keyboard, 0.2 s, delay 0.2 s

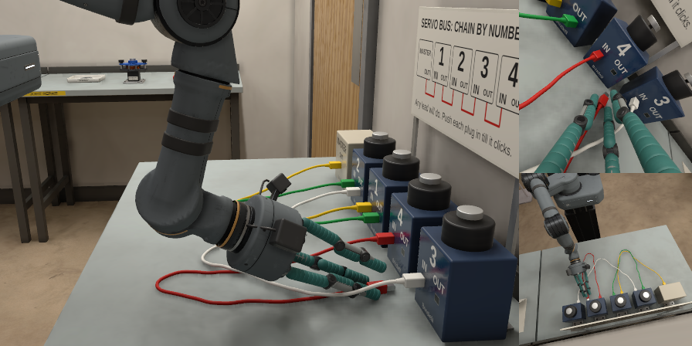R 148 371 667, 87 46 18, 45 -89 9, 29. Base. Camera 1195, 0 31 95, 100 1 0

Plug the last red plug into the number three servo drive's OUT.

> x28
